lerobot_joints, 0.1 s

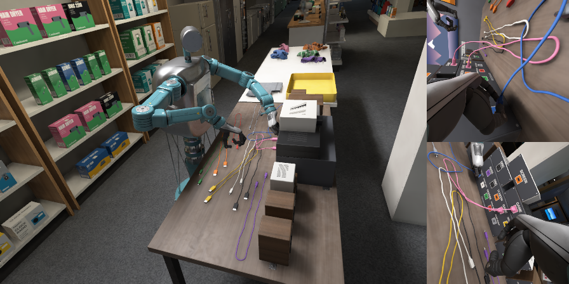R joints 86 91 -88 131 57 -51 18, 431 -373 165, 13 -25 -96, 89 46 0, 18, tips 17 24 106, 17 70 108, 6 43 74. L joints 69 21 -84 76 62 -30 -46, 599 0 38, 59 -3 -80, 3 100 -1, 2, tips 18 -34 107, 18 -57 109, 7 -46 61. Torso joints 301. Base. Camera 744 -1329 830, -35 78 -52, 94 33 -12
{"right_j1.pos": 85.8, "right_j2.pos": 90.9, "right_j3.pos": -88.0, "right_j4.pos": 130.6, "right_j5.pos": 57.0, "right_j6.pos": -50.6, "right_j7.pos": 18.4, "right_grip.pos": 18, "right_thumb_x.pos": 16.7, "right_thumb_y.pos": 24.1, "right_thumb_z.pos": 106.5, "right_index_x.pos": 17.1, "right_index_y.pos": 69.9, "right_index_z.pos": 107.8, "right_middle_x.pos": 6.4, "right_middle_y.pos": 43.4, "right_middle_z.pos": 73.9, "left_j1.pos": 69.2, "left_j2.pos": 20.7, "left_j3.pos": -83.6, "left_j4.pos": 76.0, "left_j5.pos": 61.8, "left_j6.pos": -29.7, "left_j7.pos": -46.2, "left_grip.pos": 2, "left_thumb_x.pos": 17.6, "left_thumb_y.pos": -34.2, "left_thumb_z.pos": 106.5, "left_index_x.pos": 18.3, "left_index_y.pos": -56.5, "left_index_z.pos": 108.9, "left_middle_x.pos": 6.7, "left_middle_y.pos": -45.7, "left_middle_z.pos": 61.4, "t1.pos": 300.8, "forward.pos": 0.0, "left.pos": 0.0, "turn_left.pos": 0.0}

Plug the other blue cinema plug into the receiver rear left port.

{"right_j1.pos": 85.7, "right_j2.pos": 90.8, "right_j3.pos": -88.0, "right_j4.pos": 130.5, "right_j5.pos": 57.0, "right_j6.pos": -50.6, "right_j7.pos": 18.4, "right_grip.pos": 18, "right_thumb_x.pos": 16.8, "right_thumb_y.pos": 23.7, "right_thumb_z.pos": 106.5, "right_index_x.pos": 17.3, "right_index_y.pos": 69.3, "right_index_z.pos": 108.2, "right_middle_x.pos": 6.4, "right_middle_y.pos": 43.5, "right_middle_z.pos": 73.8, "left_j1.pos": 69.6, "left_j2.pos": 20.1, "left_j3.pos": -83.7, "left_j4.pos": 74.7, "left_j5.pos": 63.4, "left_j6.pos": -29.5, "left_j7.pos": -47.8, "left_grip.pos": 0, "left_thumb_x.pos": 19.5, "left_thumb_y.pos": -47.8, "left_thumb_z.pos": 98.7, "left_index_x.pos": 21.7, "left_index_y.pos": -41.7, "left_index_z.pos": 99.1, "left_middle_x.pos": 6.7, "left_middle_y.pos": -45.6, "left_middle_z.pos": 60.6, "t1.pos": 300.8, "forward.pos": 0.0, "left.pos": 0.0, "turn_left.pos": 0.0}
